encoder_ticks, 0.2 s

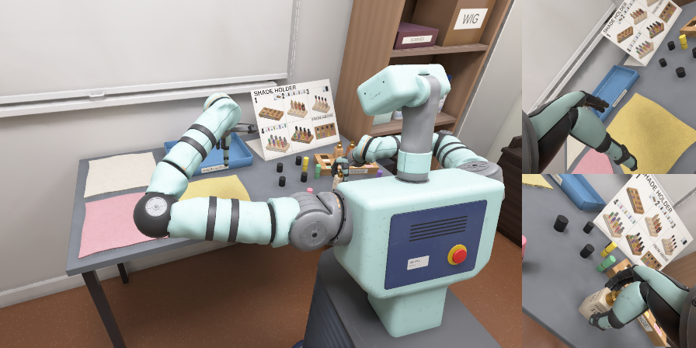R joints 86 51 -66 130 84 -115 127, 482 -66 60, 0 0 -100, 100 9 0, 48, tips 12 9 105, 18 70 106, 3 70 106. L joints 7 95 41 125 119 -100 71, 450 364 231, 0 0 -100, -100 0 0, 81, tips 13 10 103, 18 -89 104, 3 -89 105. Torso joints 120. Base. Camera -341 476 707, 79 -23 -56, -25 -97 4
3031,2627,1296,3526,2998,743,3488,48,12,9,105,18,70,106,3,70,106,2128,3133,2516,3470,3399,906,2858,81,13,10,103,18,-89,104,3,-89,105,120,0,0,2048

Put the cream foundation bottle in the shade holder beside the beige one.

3031,2627,1296,3526,2999,743,3488,37,12,15,105,18,66,106,3,64,106,2128,3133,2516,3470,3399,906,2858,81,13,10,103,18,-89,104,3,-89,105,120,0,0,2048
